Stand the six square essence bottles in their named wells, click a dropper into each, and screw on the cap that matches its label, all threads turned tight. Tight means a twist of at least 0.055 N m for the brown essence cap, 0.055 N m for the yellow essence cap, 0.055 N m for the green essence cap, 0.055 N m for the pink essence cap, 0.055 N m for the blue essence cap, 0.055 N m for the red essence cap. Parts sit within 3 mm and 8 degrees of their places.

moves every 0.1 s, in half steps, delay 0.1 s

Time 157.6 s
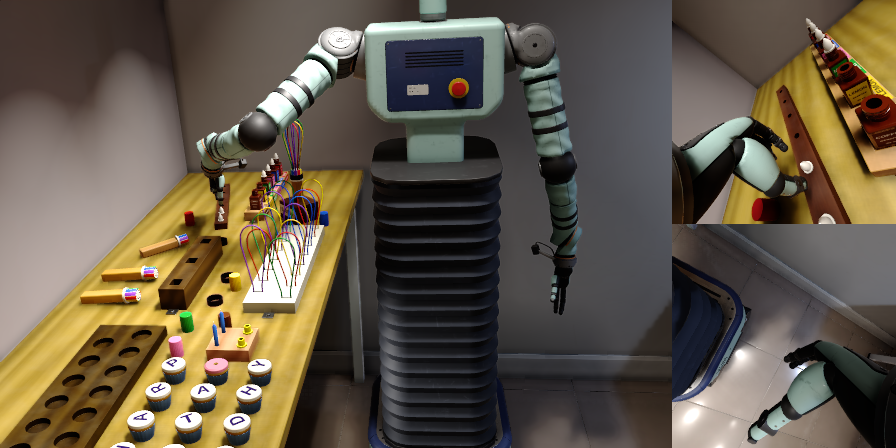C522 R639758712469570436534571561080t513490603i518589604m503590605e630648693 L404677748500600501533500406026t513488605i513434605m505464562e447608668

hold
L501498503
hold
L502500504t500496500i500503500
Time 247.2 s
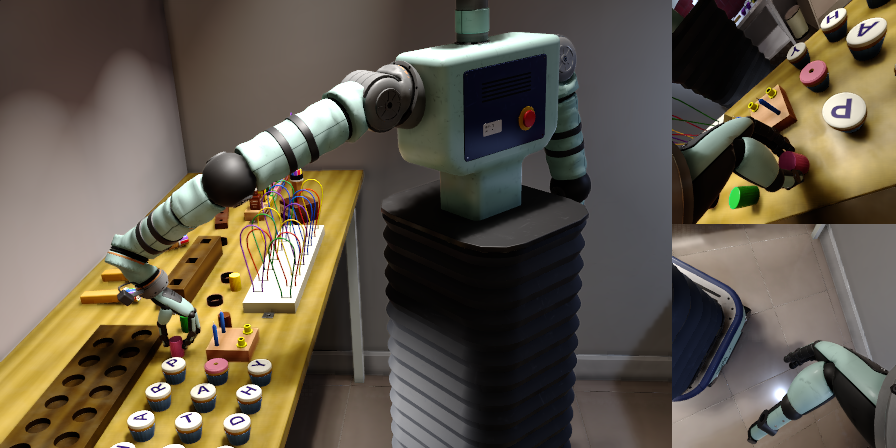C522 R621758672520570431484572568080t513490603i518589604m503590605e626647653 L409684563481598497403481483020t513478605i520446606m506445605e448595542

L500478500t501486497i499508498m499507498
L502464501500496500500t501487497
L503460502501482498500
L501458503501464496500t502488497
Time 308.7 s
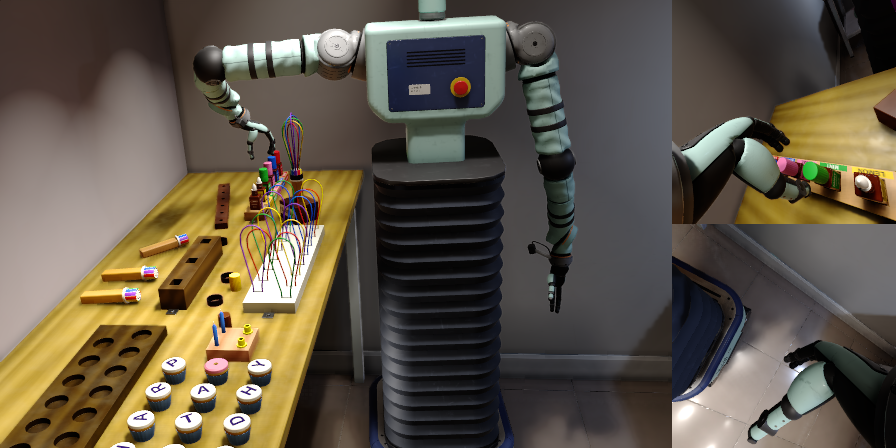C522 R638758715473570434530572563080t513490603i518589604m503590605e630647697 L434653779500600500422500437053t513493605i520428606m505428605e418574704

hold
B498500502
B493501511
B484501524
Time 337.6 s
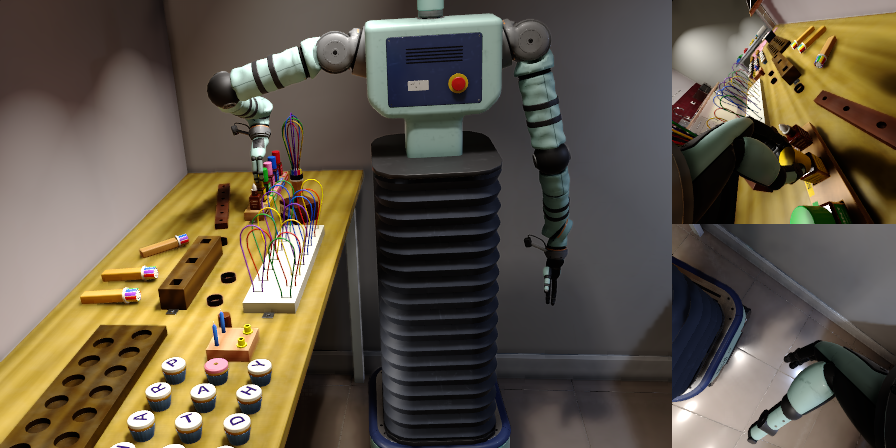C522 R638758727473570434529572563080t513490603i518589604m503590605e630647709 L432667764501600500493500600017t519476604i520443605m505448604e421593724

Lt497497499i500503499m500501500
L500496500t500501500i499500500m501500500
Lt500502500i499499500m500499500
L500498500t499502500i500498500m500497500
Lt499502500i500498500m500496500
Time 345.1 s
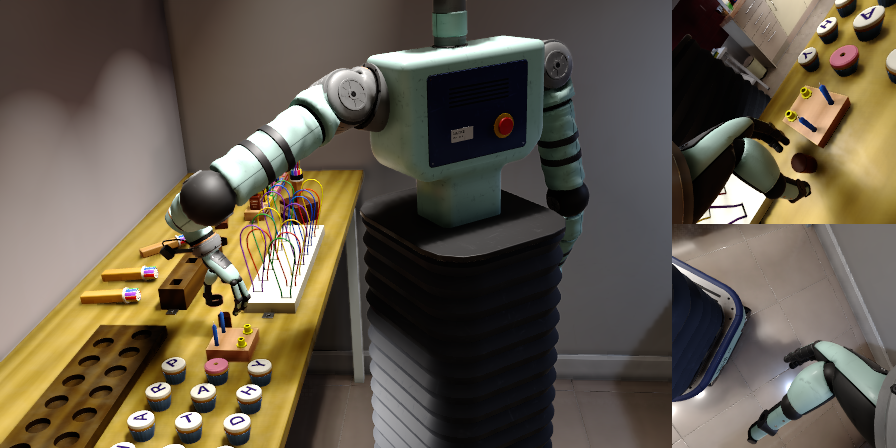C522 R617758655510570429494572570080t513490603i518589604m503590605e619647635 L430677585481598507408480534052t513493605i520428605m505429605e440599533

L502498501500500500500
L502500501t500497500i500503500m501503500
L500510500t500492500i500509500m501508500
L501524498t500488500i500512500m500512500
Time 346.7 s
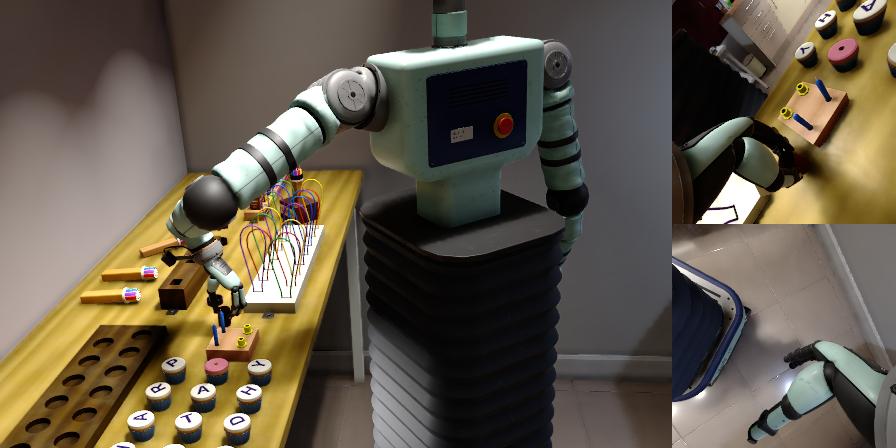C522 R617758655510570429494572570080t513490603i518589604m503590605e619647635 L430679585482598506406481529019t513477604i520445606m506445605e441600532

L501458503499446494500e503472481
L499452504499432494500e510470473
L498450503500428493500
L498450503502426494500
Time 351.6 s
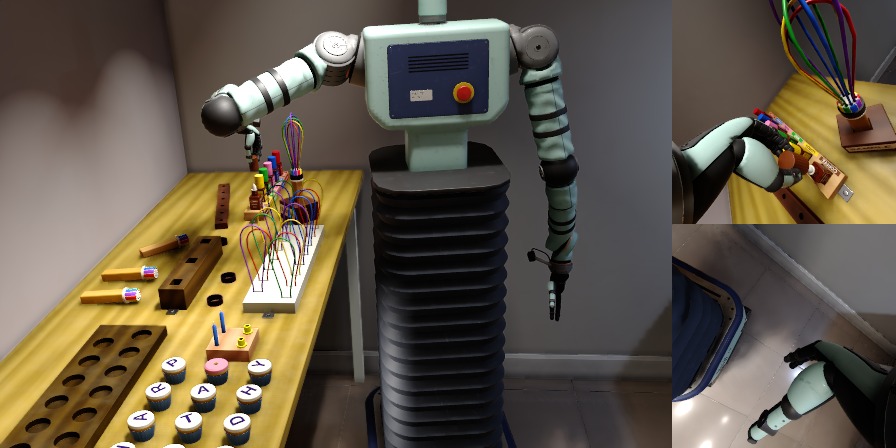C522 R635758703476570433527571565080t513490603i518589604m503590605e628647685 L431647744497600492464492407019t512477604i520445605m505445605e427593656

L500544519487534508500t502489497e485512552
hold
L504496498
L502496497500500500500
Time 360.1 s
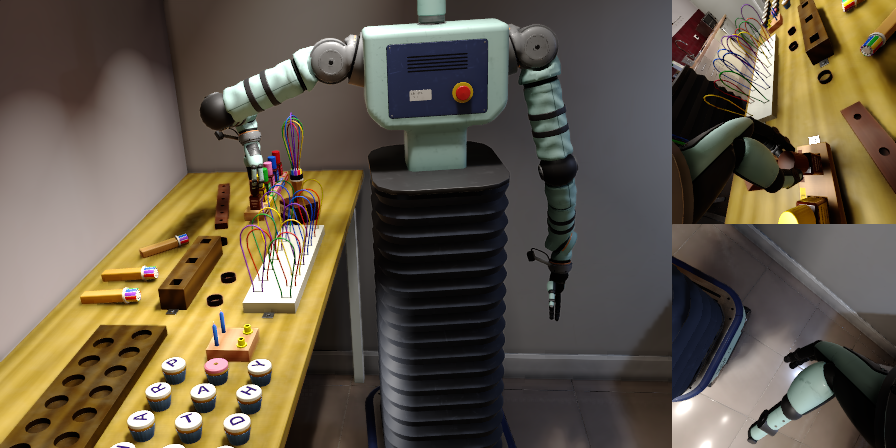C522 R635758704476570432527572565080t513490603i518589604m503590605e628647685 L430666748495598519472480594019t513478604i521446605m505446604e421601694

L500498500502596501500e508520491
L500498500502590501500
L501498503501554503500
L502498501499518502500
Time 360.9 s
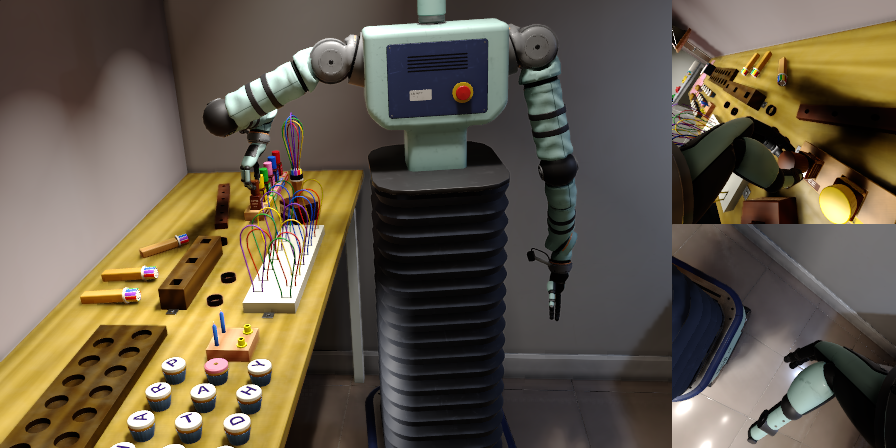C522 R635758704476570432527572565080t513490603i518589604m503590605e628647685 L430667748508598517541481589019t513478604i521446605m505445604e422604693

L502494501501488498500t500501500i500499500m500499500
L503492499500476500500t500501500i500499500m500499500
L503492499500446500500t500501500i500498500m500498500e494488508
L503492499500416500500t500502500i500498500m500497500e494486508
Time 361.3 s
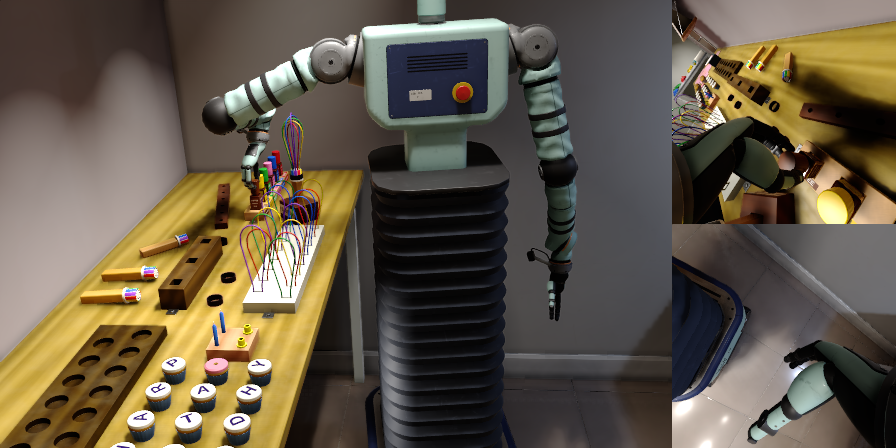C522 R635758704476570432527572565080t513490603i518589604m503590605e628647685 L430666748507598519531480593023t512479605i521444605m505444605e422603693

L504494501500402500500t501505500i500493500m500494500e494484506
L503496502500400500500i499493500m500494501
L503496502500400500500t500504500i499495500
L504496501500400500500t500502500e498496477
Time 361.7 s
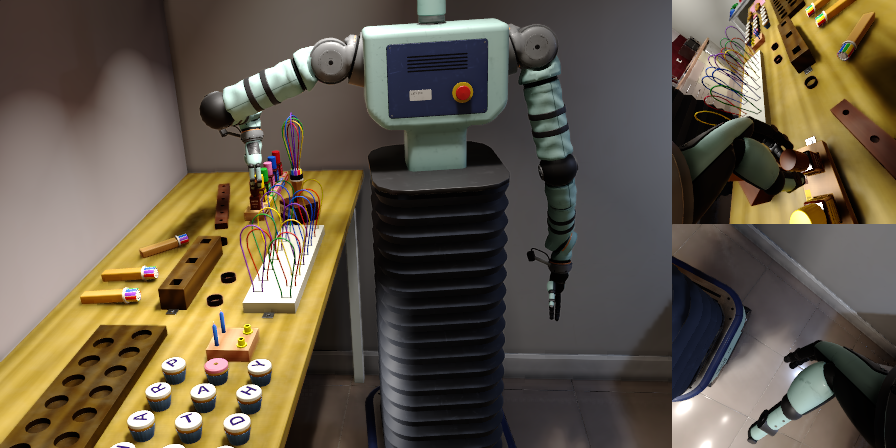C522 R635758704476570432527572565080t513490603i518589604m503590605e628647685 L430665749491598518455480587033t513484605i521437606m505438605e420599693

L503496499500400500500
L502496501500400500500
L501498503500402500500
L503498502501402498500e505504456
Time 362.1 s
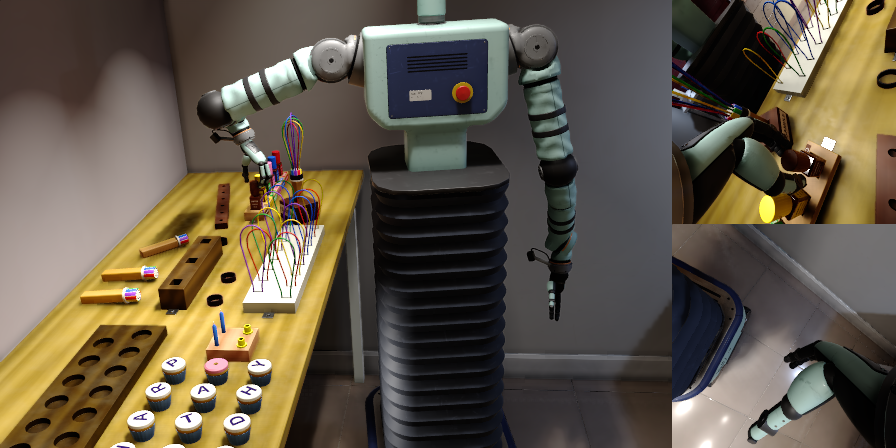C522 R635758704476570432527572565080t513490603i518589604m503590605e628647685 L430665749480598506407480530035t513485605i520436606m505437606e420598686

L502496501500400500500
L501496503500400500500
L501498503502402501500
L499498502502402501500e511498450
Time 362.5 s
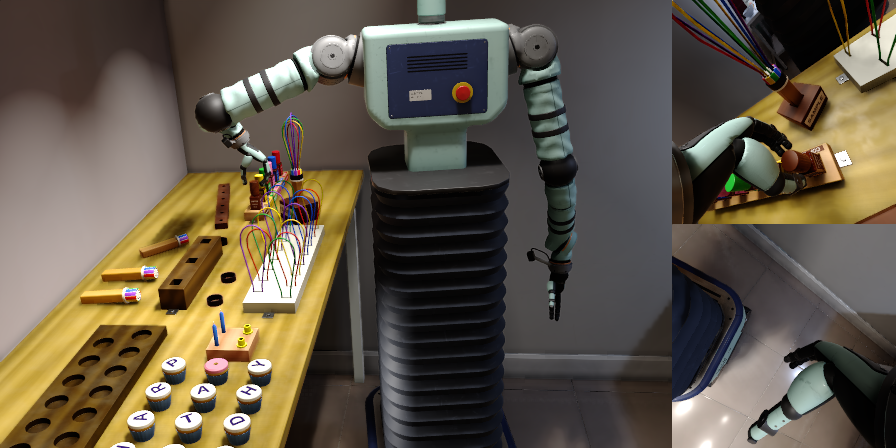C522 R635758704476570432527572565080t513490603i518589604m503590605e628647685 L430665749482598491412480456036t513485605i520436606m505437606e421597675

L501498503500400500500
L502498501500400500500e512500460
L500498500500400500500
L499500502501408498500e516520472
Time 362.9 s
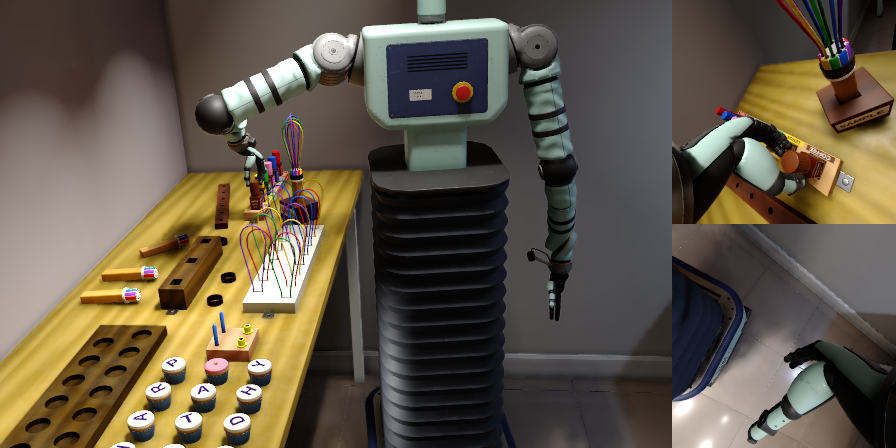C522 R635758703476570432527572565080t513490603i518589604m503590605e628647686 L430666748493598480468479408036t513485605i520436606m505437606e424597666

L502500501502444501500
L502498501502480501500
hold
hold
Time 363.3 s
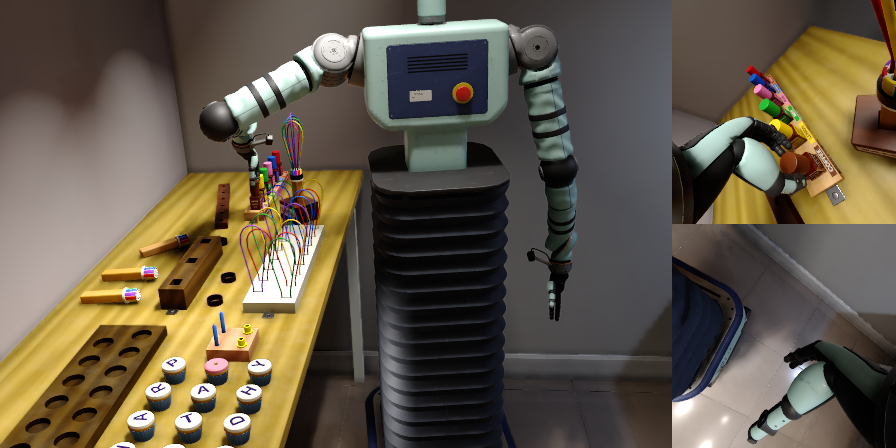C522 R635758704476570432527571565080t513490603i518589604m503590605e628647685 L430666749500598480502480402036t513485605i520436606m505437606e426600664

L502500501t500496500i500504500m500503500
L502502501500502500500t500494500i500506500m500506500
L502502501500506500500i500506500
L503498499499512502500t500495500i500506500m500506500
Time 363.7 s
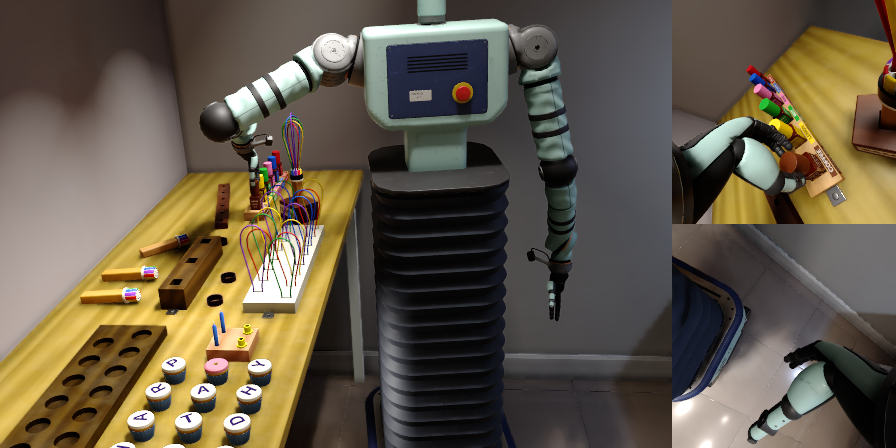C522 R635758704476570432527571565080t513490603i518589604m503590605e628647685 L430666749500598480501480402030t513482605i520440606m505440606e426600664

L503498499499526502500t500495500i500505500m500505500
L502498501498542499500t500495500
L502498501498566499500t500495499i500502499m500502499e487486523
L503498499500586500500t500490497i499504498m500504498
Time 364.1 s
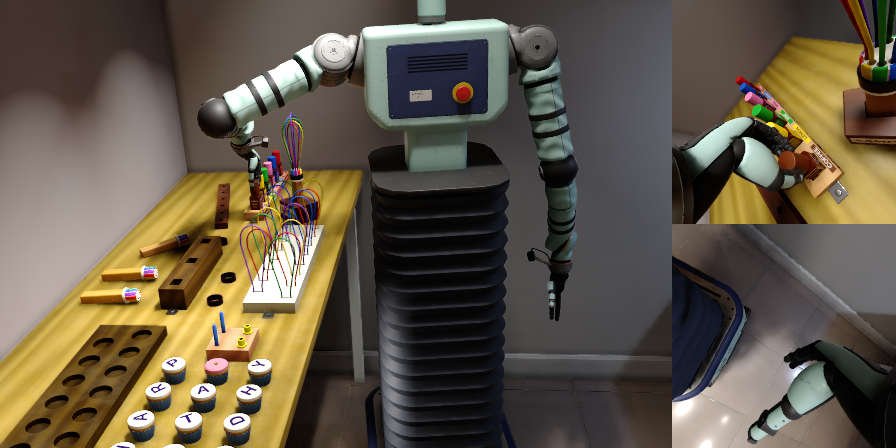C522 R635758703476570432527572565080t513490603i518589604m503590605e628647685 L430667748495598480475479405021t513479605i520445606m505445606e423597667

L504498501500594500500t501486496i499506498m500505497
L504498501500598500500
L503498499500598500500t501486496i499508498m500507497e494512542
L503498499500596500500m500507498
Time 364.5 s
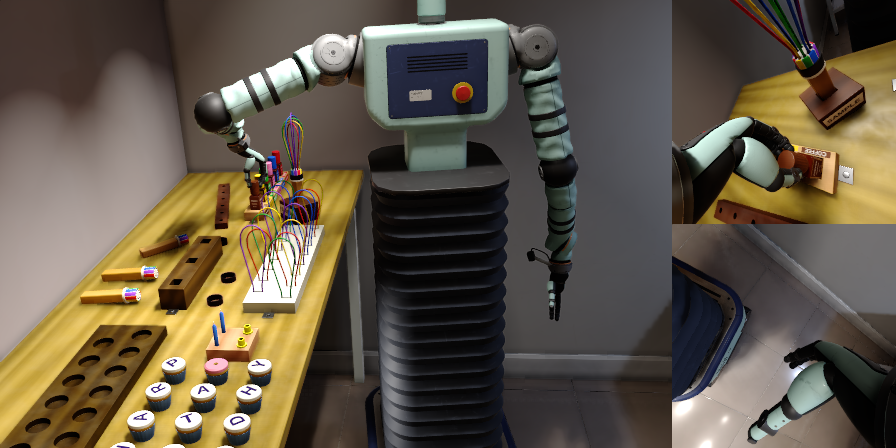C522 R635758704476570432527572565080t513490603i518589604m503590605e628647685 L430667749483598489419480446019t513477604i520445605m505445605e421597676

L503496499500598500500
L501498498500598500500
L501498498500596500500
L499498497499596502500
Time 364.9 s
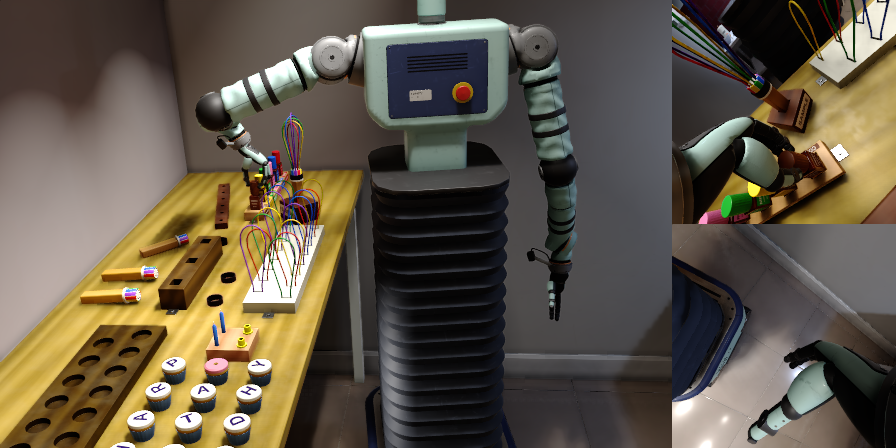C522 R635758704476570432527572565080t513490603i518589604m503590605e628647685 L430667749481598504403481516019t513477604i520446605m505445605e420598686

L499498497501596503500
L501498498501598503500
L501498498499598502500e504510527
L498498499499596502500
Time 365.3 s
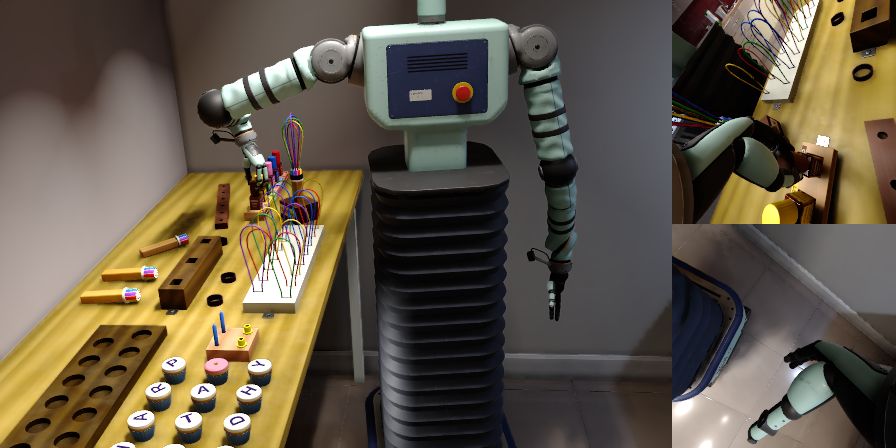C522 R635758704476570432527572565080t513490603i518589604m503590605e628647685 L430667748488598516440480577019t513477604i520446605m505445605e420599694

L498498499502596501500
L500498500502596501500
L499498502502596501500e507520493
L499498502502590501500
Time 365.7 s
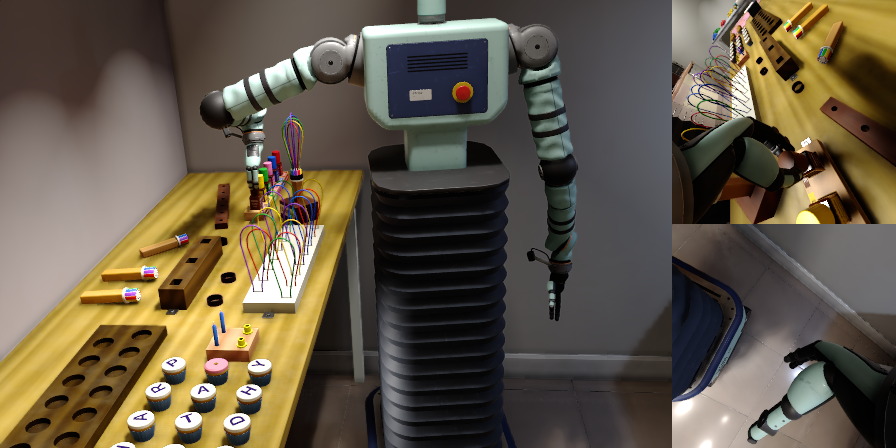C522 R635758704476570432527572565080t513490603i518589604m503590605e628647686 L430667748501598520499480598019t513477604i520446605m505445605e421600695

L502498501502554501500
L502498501501518503500
hold
hold
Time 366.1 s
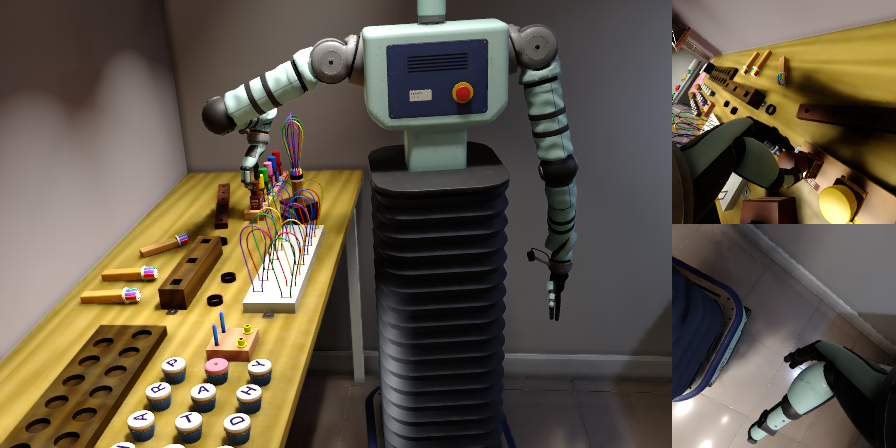C522 R635758703476570432527571565080t513490603i518589604m503590605e628647685 L430667748508598518541481589019t513477604i520446605m505445605e422603693

L502498501501496498500t501490497i499505499m500505498
L502496501501494498500t500496499i500502499m500502499
L502494501500488500500t500501500i500499500m500499500
L503492499500476500500t500501500i500499500
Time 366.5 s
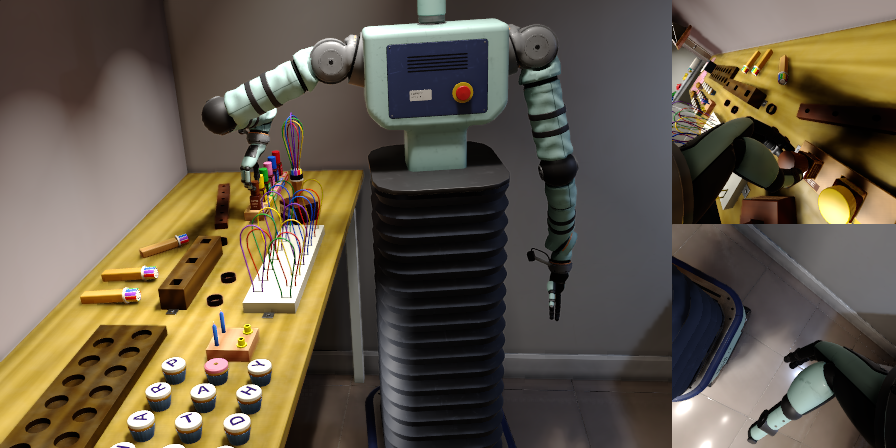C522 R635758704476570432527572565080t513490603i518589604m503590605e628647685 L430667748508598518539480590020t513478604i521445605m505445605e422603693

L503492499502446501500t500502500i500498500m500498500e496488507
L504492501502416501500t500502500i500498500m500497500e494486508
L504494501500402500500t500505500i500494500m500494500e494484506
L504496501498400499500t500505500i499494500m500494500
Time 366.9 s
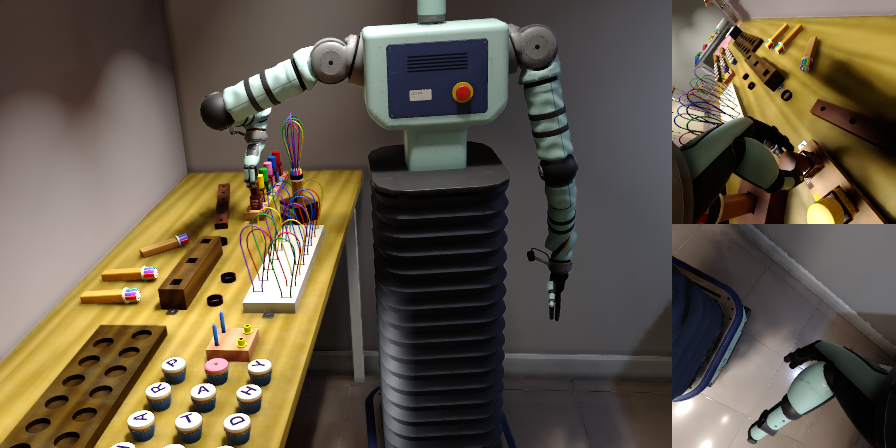C522 R635758704476570432527572565080t513490603i518589604m503590605e628647685 L430666748498598520491480597026t513480605i521442605m505441605e420599695

L503496502500400500500
L502496501500400500500e499498476
L502496501500400500500
L503496502500400500500
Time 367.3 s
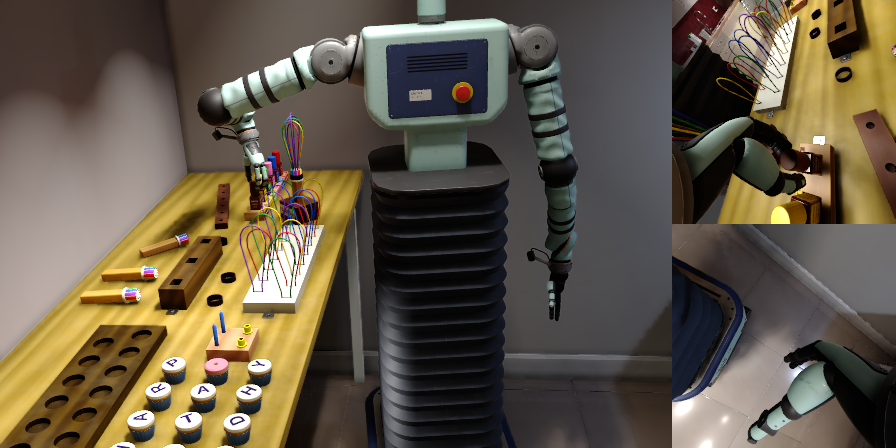C522 R635758704476570432527572565080t513490603i518589604m503590605e628647685 L430666749486598514431480570035t512484605i520437605m505436605e420598692

L503496502500400500500
L502498501500402500500
L502498501502402501500
L501496503502402501500e508500445
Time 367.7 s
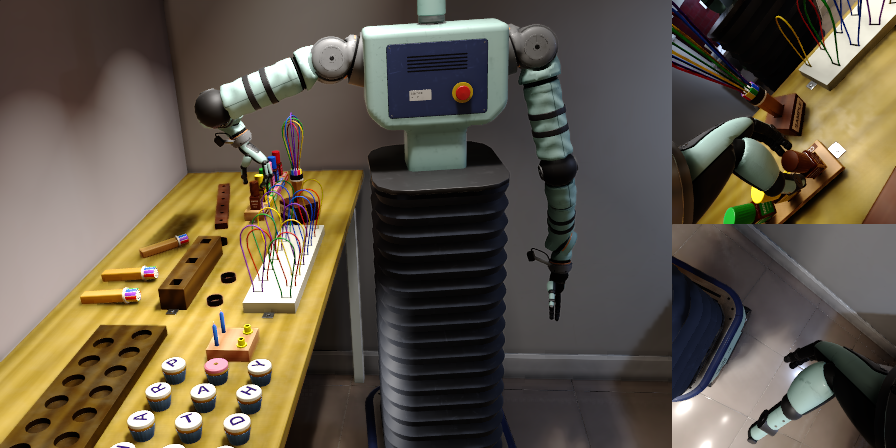C522 R635758704476570432527572565080t513490603i518589604m503590605e628647685 L430666749480598500402480502035t512485605i520437605m505436605e420596684

L501496503501400498500
L501498503501400498500
L499498502500400500500
L500498500500400500500e508490462
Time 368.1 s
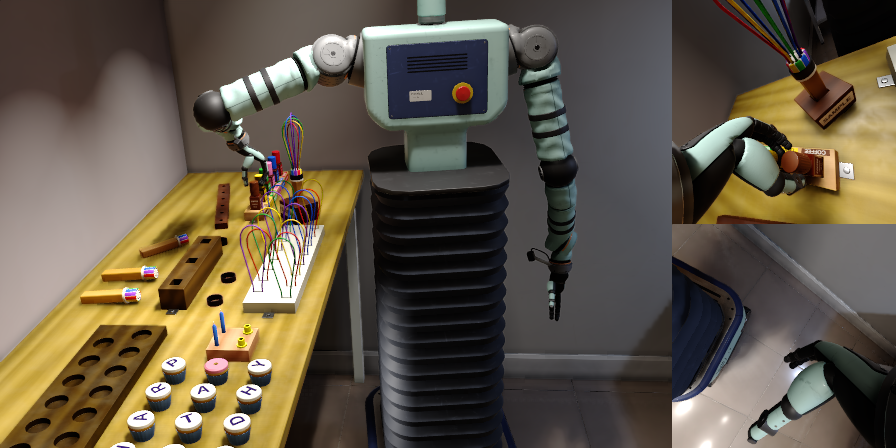C522 R635758703476570432527571565080t513490603i518589604m503590605e628647685 L430666749487598484435480426035t512485605i520437605m505436605e421594671

L502498501500402500500e513506466
L501500503502408501500
L501500503502442501500
L500498500500480500500
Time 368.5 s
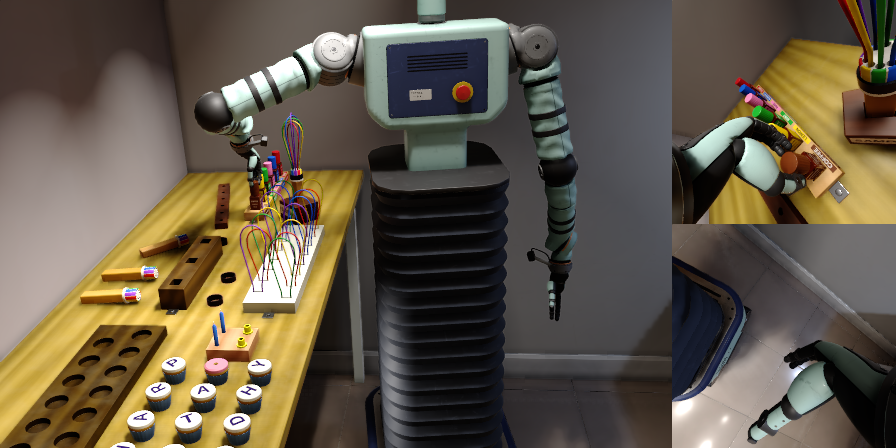C522 R635758703476570432527572565080t513490603i518589604m503590605e628647686 L430666749499598480497480402035t512485605i520437605m505436605e424596665

L500498500500496500500
hold
hold
L502500501500502500500t500496500i500502500m500503500
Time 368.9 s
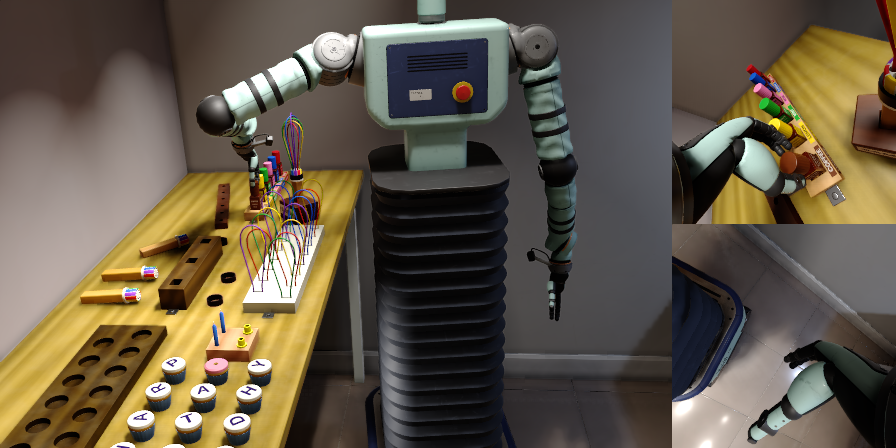C522 R635758703476570432527572565080t513490603i518589604m503590605e628647686 L430666749500598480502480402035t512485605i520437605m505436605e424596665

L502502501500504500500t500494500i500508500m500509500
L502500501500506500500t500494500i500505500m500505500
L502498501499510502500t500495500i500505500m500505500
L503498499499524502500t500496500i500504500m500504500
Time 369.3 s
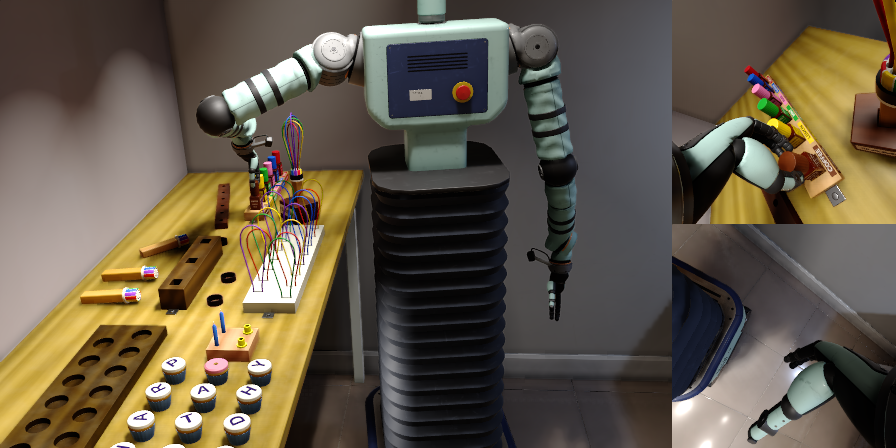C522 R635758703476570432527572565080t513490603i518589604m503590605e628647686 L430667749500598480499480402025t513480605i520442605m505442605e424596665

L503498499500542500500t500499500i500501500m500501500e491486511
L503498502500566500500t500495498i500502499m500502498
L503498502500584500500t501489497i499504499m500504498e488492528
L503496499500592500500t501486496i499505498m500505498
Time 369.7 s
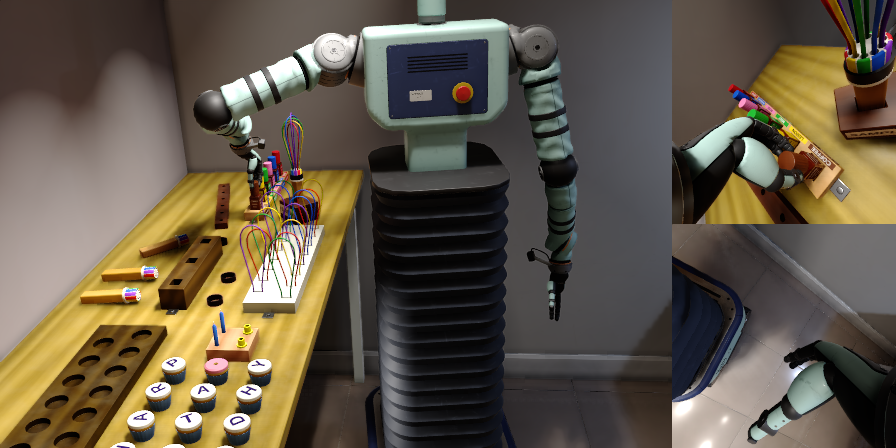C522 R635758704476570433527571565080t513490603i518589604m503590605e628647685 L430667749491598482460480411021t513478604i520444605m505444605e421593670

L503496499500594500500t501488497
L503498499500596500500i499507498m500506498e496516543
L503498499500596500500
L504496498500594500500
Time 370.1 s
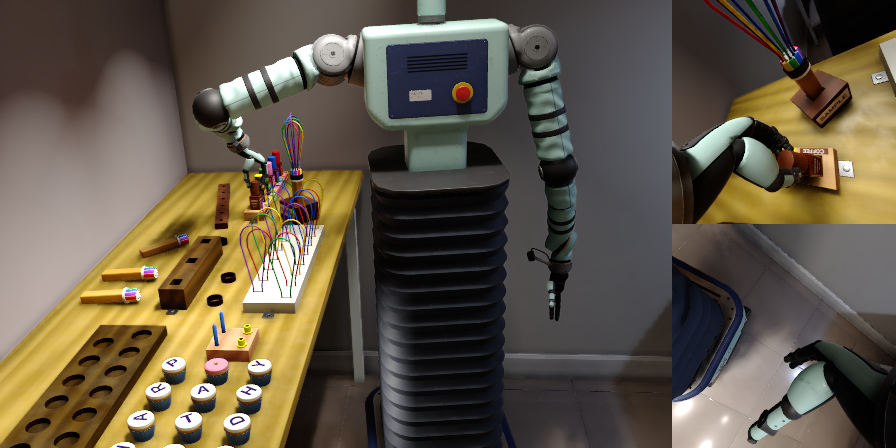C522 R635758704476570432527572565080t513490603i518589604m503590605e628647686 L430667749482598492411480459019t513476604i520444605m505445605e420596679

L502496497499594502500
L501498498499594502500
L501498498499594502500
L501498498499594502500
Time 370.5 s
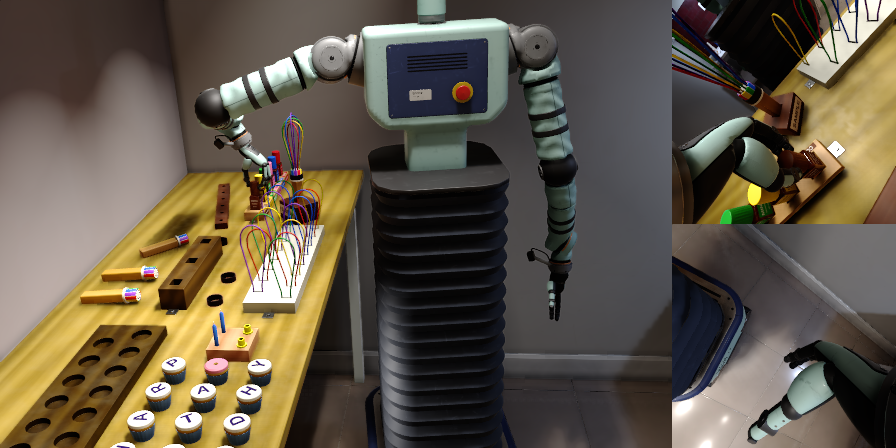C522 R635758704476570432527572565080t513490603i518589604m503590605e628647686 L430667749481598506406480529019t513476604i520444605m505445605e419596689

L500496500500594500500
L498496499500592500500t498488497e503512524
L499498497501586503500
L501498498501554503500
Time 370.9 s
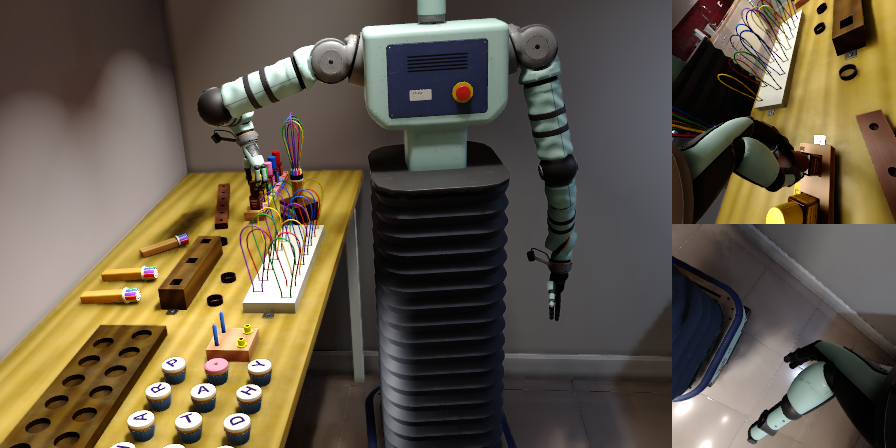C522 R635758704476570432527572565080t513490603i518589604m503590605e628647685 L430667749490598517449480583019t517476604i519444605m504446605e420598694

Lt492489496
L498498499500502500500
Lt490489496m501504499
hold
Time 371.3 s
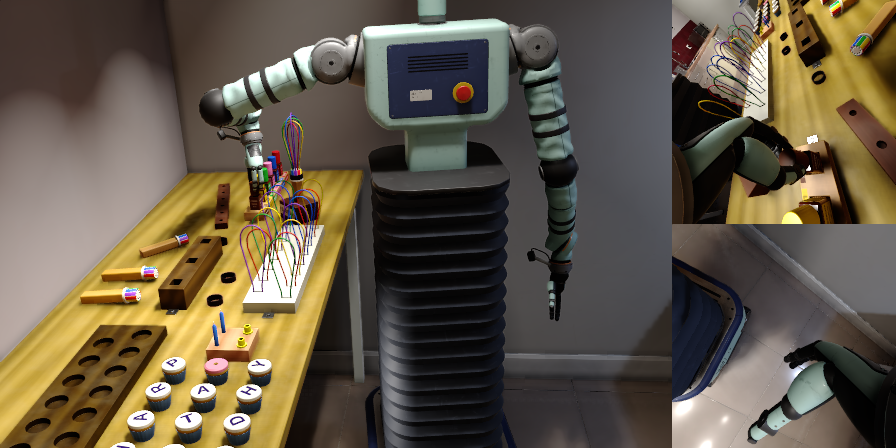C522 R635758704476570432527572565080t513490603i518589604m503590605e628647685 L430667748493598519462480590019t518476604i519443605m504446605e420599695

Lt494492498i500506499m501503499
Lt499497500i500502500m500501500
Lt501500500i500499500m500499500
Lt501501500i500499500m500498500
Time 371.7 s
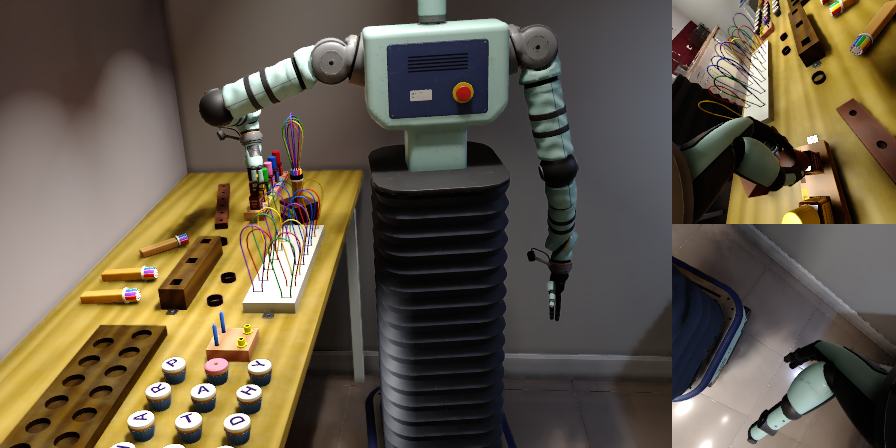C522 R635758704476570432527572565080t513490603i518589604m503590605e628647685 L430667748493598519462480590020t518477604i519442605m504446605e420598695

Lt501502500i500498500m500497500
Lt500502500i500498500m500497500
L502496501t499506500i500494500m500493500
Lt497511500i500489500m500488500
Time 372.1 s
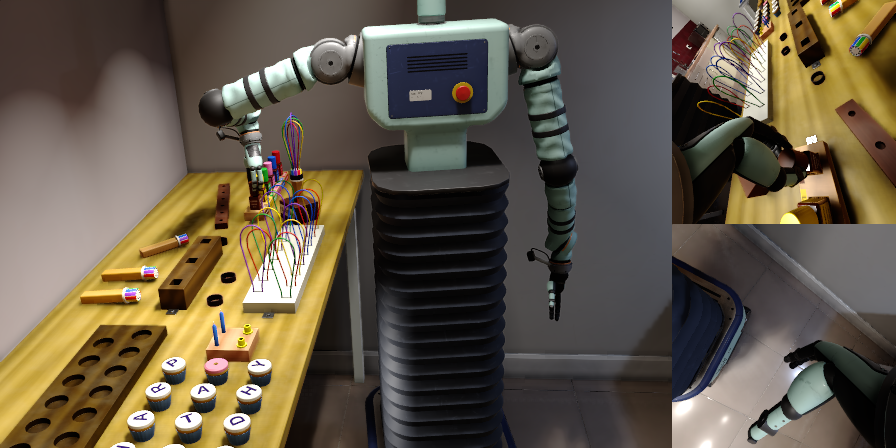C522 R635758704476570432527572565080t513490603i518589604m503590605e628647685 L430667748493598519462480590027t518480604i519439605m504442605e420598695

Lt496516500i501485500m501484500
Lt496518500i501483500m501482500
Li501490500
Lt498508500
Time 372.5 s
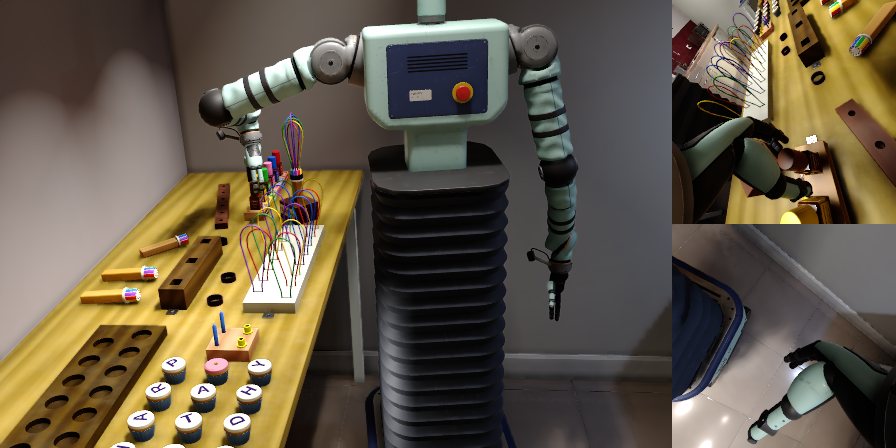C522 R635758704476570432527572565080t513490603i518589604m503590605e628647685 L430667749493598519462480590065t514499605i520420606m505422605e420598695

hold
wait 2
L503492499
L503488499
L501480498
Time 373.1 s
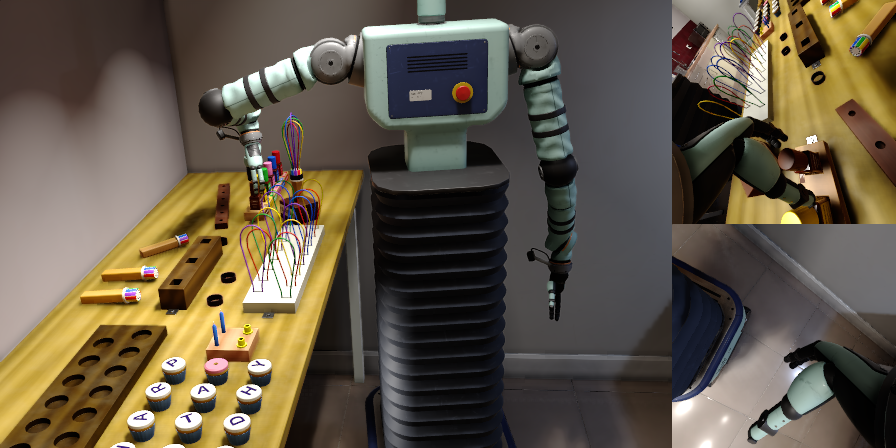C522 R635758704476570432527572565080t513490603i518589604m503590605e628647685 L430667749493598519462480590070t513502605i520420606m505420605e420598695

L501474498
L502472501500494500500
L502466501498486499500
L499450497497474498500
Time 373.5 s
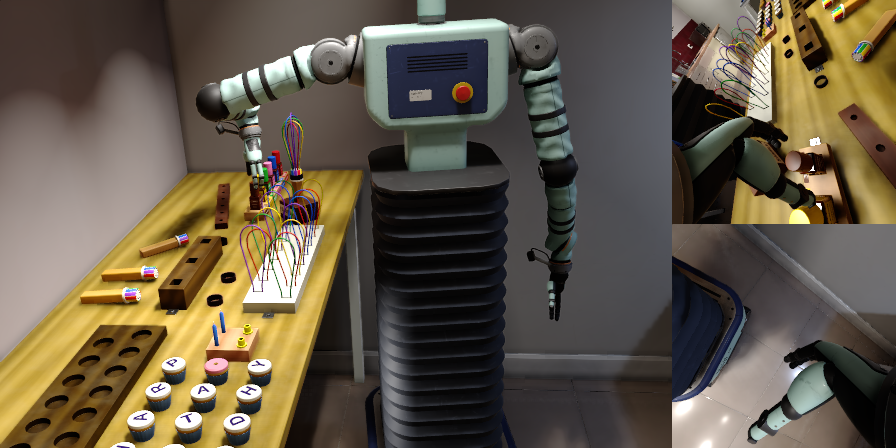C522 R635758704476570432527572565080t513490603i518589604m503590605e628647685 L430661748492598518459480589070t513502605i520420606m505420605e418592695

L494434494492462497500
L483422479490444493500
L467420464491430492500e490410457
L452436446494426491500e503428437
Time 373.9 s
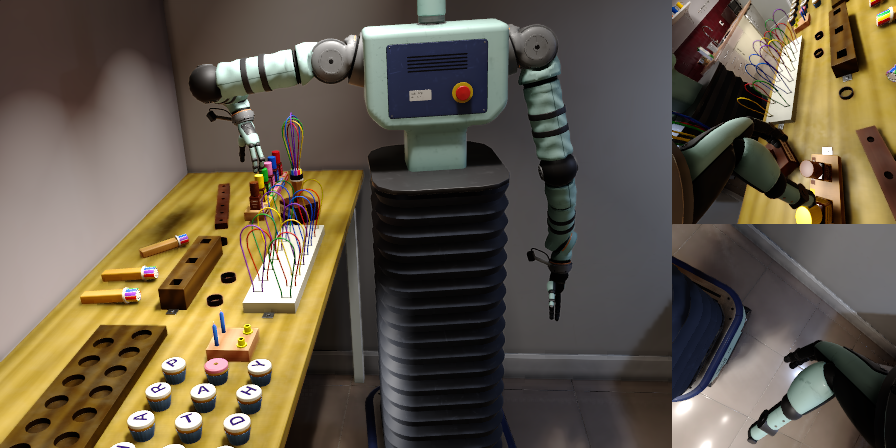C522 R635758704476570432527572565080t513490603i518589604m503590605e628647685 L427647745490599510430486570070t513502605i520420606m505420605e416575690

L442460435494426491500e507460423
L440480431495428489500e511498421
L444496436497432491500e514530421
L457510452497444491500e513538441
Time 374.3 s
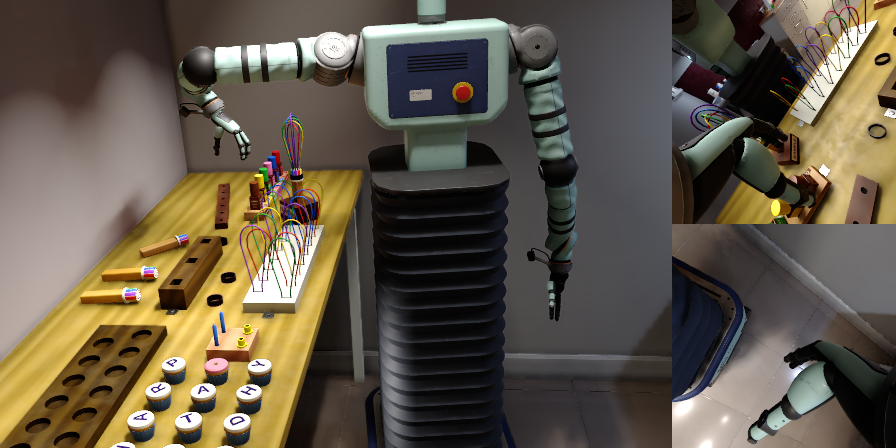C522 R635758703476570432527571565080t513490603i518589604m503590605e628647685 L415640731495600502403494523070t513502605i520420606m505420605e418573673

L474514471497460491500e510534466
L489510488499480494500
hold
L503498502499500502500
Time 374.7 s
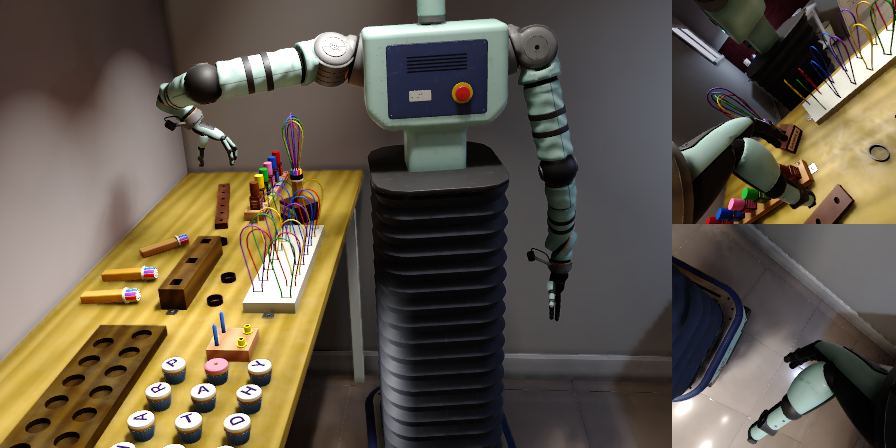C522 R635758703476570433527571565080t513490603i518589604m503590605e628647685 L409642726500600501400500498070t513502605i520420606m505420605e419578668

hold
hold
hold
hold
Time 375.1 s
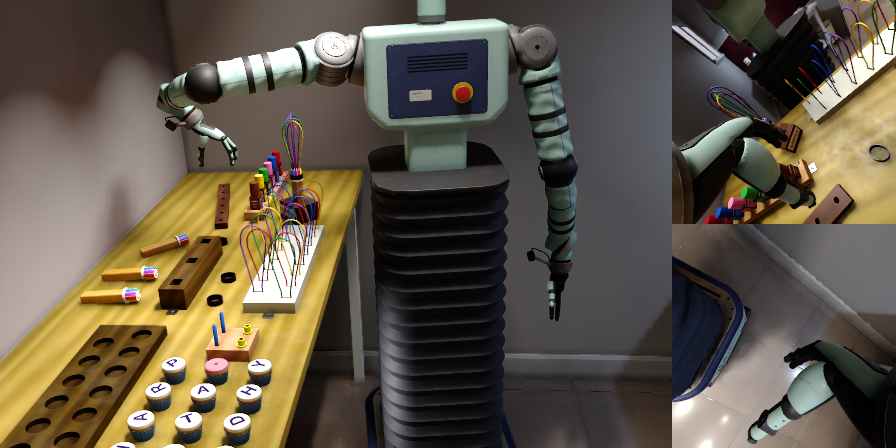C522 R635758704476570432527572565080t513490603i518589604m503590605e628647685 L409642726500600500400500498070t513502605i520420606m505420605e419578668

hold
hold
hold
hold
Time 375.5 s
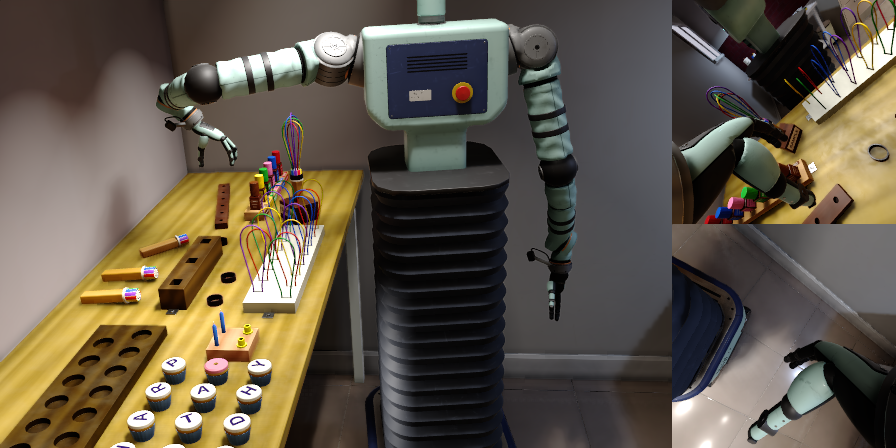C522 R635758704476570432527571565080t513490603i518589604m503590605e628647685 L409642726500600500400500498070t513502605i520420606m505420605e419578668

hold
hold
hold
hold
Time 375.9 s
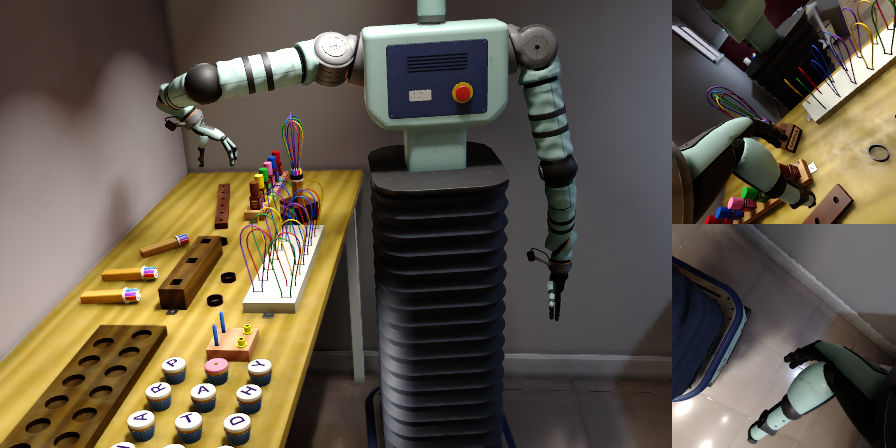C522 R635758704476570432527572565080t513490603i518589604m503590605e628647685 L409642726500600500400500498070t513502605i520420606m505420605e419578668

done
